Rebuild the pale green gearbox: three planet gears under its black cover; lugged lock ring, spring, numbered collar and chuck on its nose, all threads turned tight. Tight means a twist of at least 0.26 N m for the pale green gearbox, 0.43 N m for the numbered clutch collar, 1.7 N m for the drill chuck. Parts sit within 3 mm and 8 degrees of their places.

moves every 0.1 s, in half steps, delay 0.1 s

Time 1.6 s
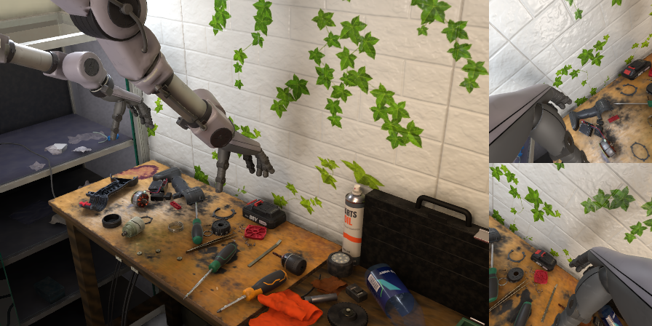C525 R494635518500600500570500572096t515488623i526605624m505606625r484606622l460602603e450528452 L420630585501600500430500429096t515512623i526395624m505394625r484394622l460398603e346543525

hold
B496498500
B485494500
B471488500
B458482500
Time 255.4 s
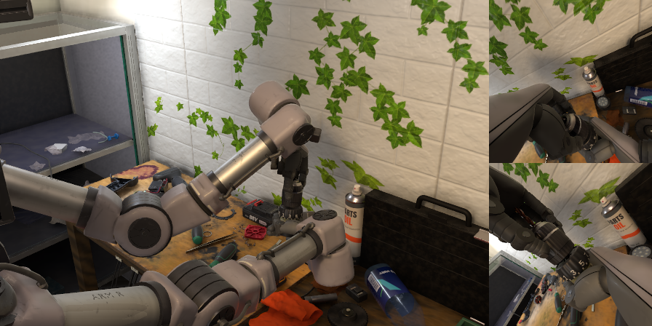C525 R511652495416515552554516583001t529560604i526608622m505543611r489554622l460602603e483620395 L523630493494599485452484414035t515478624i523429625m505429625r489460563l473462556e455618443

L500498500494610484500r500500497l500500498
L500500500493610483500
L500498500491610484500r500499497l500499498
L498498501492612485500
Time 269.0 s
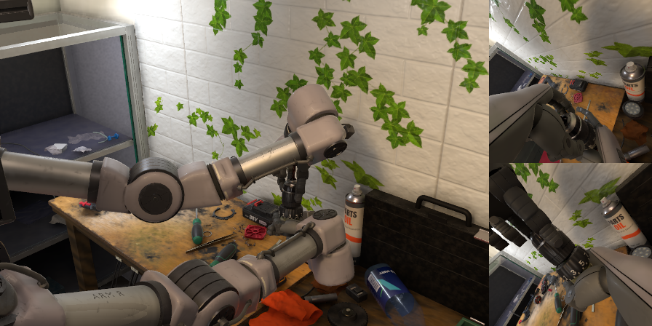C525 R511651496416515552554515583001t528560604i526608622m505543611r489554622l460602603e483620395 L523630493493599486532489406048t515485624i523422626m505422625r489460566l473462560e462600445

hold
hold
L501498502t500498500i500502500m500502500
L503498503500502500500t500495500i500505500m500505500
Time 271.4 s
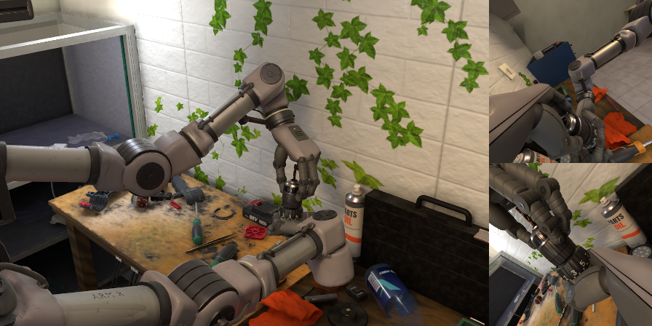C525 R511651496416515552554516583001t529560604i526608622m505543611r489554622l460602603e483620395 L523630492494599486437508577035t515479624i523429625m505429625r488458556l472461551e451603474

hold
hold
Lt504467489i499517495m500517494
Lt501488498i500506499m500506498
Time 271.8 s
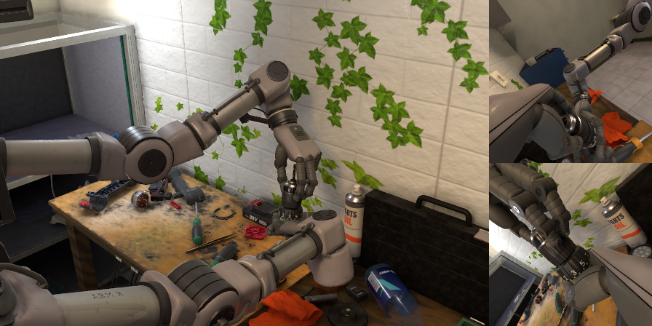C525 R511651496416515552554516583001t529560604i526608622m505543611r489554622l460602603e483620395 L523630492494599485442508581035t515479624i523429625m505429625r488457555l472460551e452599474

L500500500500498500500t500501500i500499500m500499500
L500500500501496502500
L500500500503488503500i500499500m500499500
L500500500503476503500t500500499i500499500m500499500
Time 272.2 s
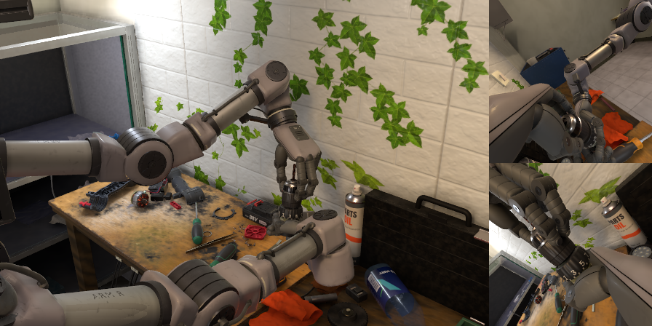C525 R511651496416515552554515583001t529560604i526608622m505543611r489554622l460602603e483620395 L523630493494599485440508580039t515481624i523427625m505428626r488457555l472460551e452600474

L500500500504448507500t500502500i500497500m500497500
L503500500505418512500t501506500i501494500m500494500r500501503l500501503
L502502499506400513500t501505500i501494500m500494500r500501505l501502505
L502502499506394516500t500502500i500497500m500497500r500501506l501502506
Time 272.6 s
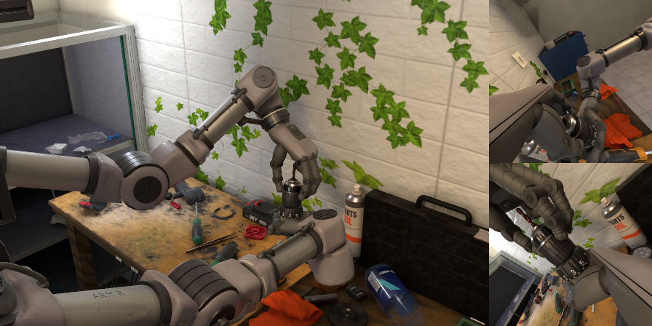C525 R511651496416515552554515583001t529560604i526608622m505543611r489554622l460602603e483620395 L523630493494599486415502552045t515484624i523424625m505424626r488458556l472460551e448613470

L503500500506390516500t500499500i500501500r500501506l500501505
L504498502509388516500i500501500m500501500r500501505l500501504
L501498502509388516500
L500498500507388517500r500501502l500500501
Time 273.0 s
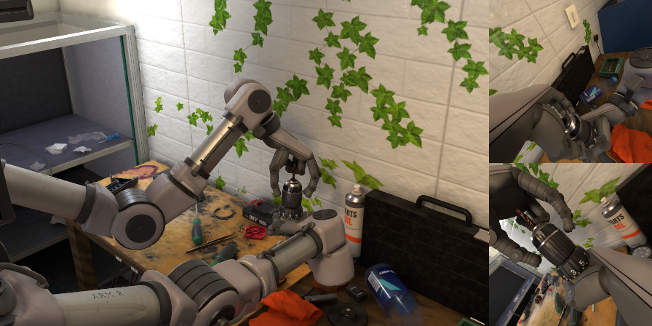C525 R511651496416515552554516583001t529560604i526608622m505543611r489554622l460602603e483620395 L524631493494599485404490474049t515485624i523422625m505421626r489459564l473462558e449623454

L501500502509390519500
L504498502509390519500
L503498500509388519500
L503498500509388519500
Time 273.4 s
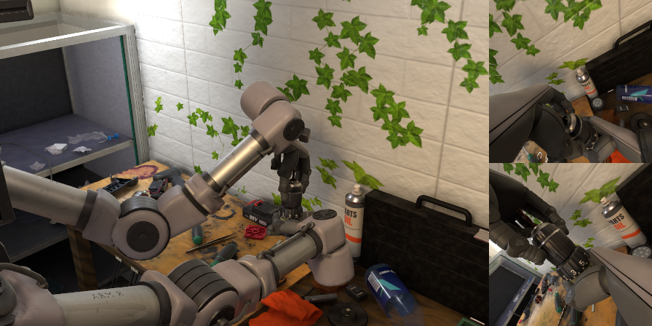C525 R511651496416515552554516583001t529560604i526608622m505543611r489554622l460602603e483620395 L523631493494599484457483411049t515485624i523422625m505421626r489460566l473462559e455618443

L501498502509402516500
L501498502508420512500
L498498501504448507500
hold
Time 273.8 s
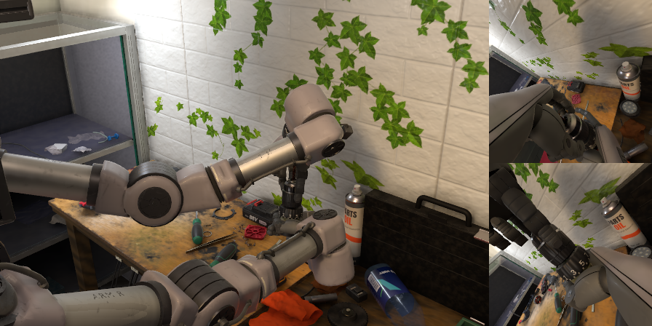C525 R511651496416515552554515583001t529560604i526608622m505543611r489554622l460602603e483620395 L524631493494599486529488405049t515485624i523422625m505421626r489460566l473462559e462601445

L498500501500496500500
hold
Li500501500m500501500
L503500500500502500500t500496500i500504500m500505500
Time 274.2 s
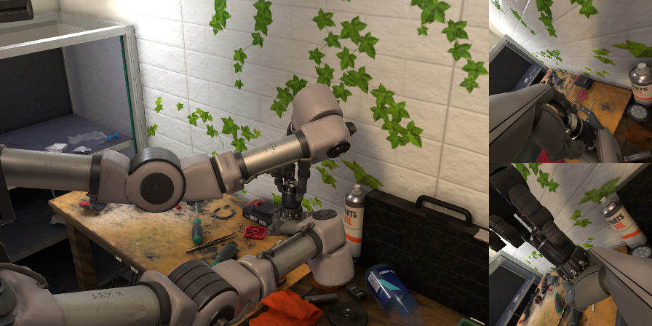C525 R511651496416515552554516583001t529560604i526608622m505543611r489554622l460602603e483620395 L523630493494599486538489408049t515485624i523422625m505421626r489460566l473462559e462598446

Lt500495500i500505500m500506500
L502500499500502500500i500505500m500506500
L500500500500504500500t500496500i500505500m500506500
L501500502499512498500t500501500i500505500m500501499
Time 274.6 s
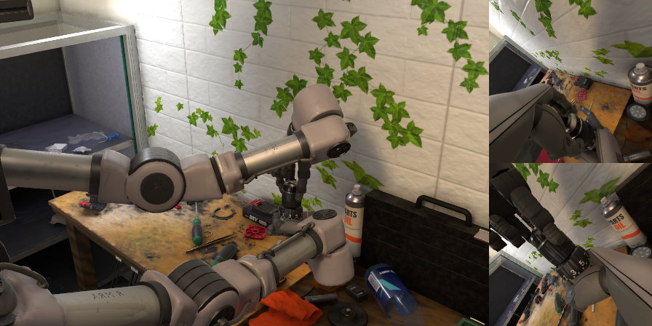C525 R511651496416515552554516583001t529560604i526608622m505543611r489554622l460602603e483620395 L523630493494599486537489408040t515482624i523426625m505427626r489460566l473462559e462598446

L501500502499522496500t501490498i500505499m500505498
L502500499496550493500t502472493i499511497m500512495r500500498l500500498
L502500499495586488500t503458485i499519494m500519493r500500497
L499500498494604484500t503458484i498520494m500520492r500500497l500500497
